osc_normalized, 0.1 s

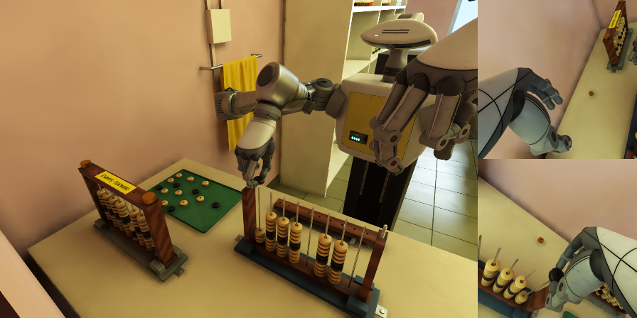R 654 -74 238, 0 0 -100, 99 16 0, 12, tips 17 31 122, 18 70 124, 7 48 70, -11 45 62. L 702 211 433, 0 0 -100, -87 50 0, 54, tips 13 -16 134, 26 -86 135, 6 -86 135, -11 -44 71. Base. Camera 1015 250 577, -59 -64 -49, -71 70 -6

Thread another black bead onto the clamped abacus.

[0.002, -0.001, -0.041, 0.000, 0.000, 0.000, 1.00, 0.000, 0.000, 0.000, 0.000, 0.000, 0.000, 0.000, 0.000, 0.000, 0.000, 0.000, 0.000, 0.000, 0.000, 0.000, 0.000, 0.000, 0.000, -0.04, 0.000, 0.000, 0.000, 0.000, 0.000, 0.000, 0.000, 0.000, 0.000, 0.000, 0.000, 0.000, 0.000, 0.000, 0.000]
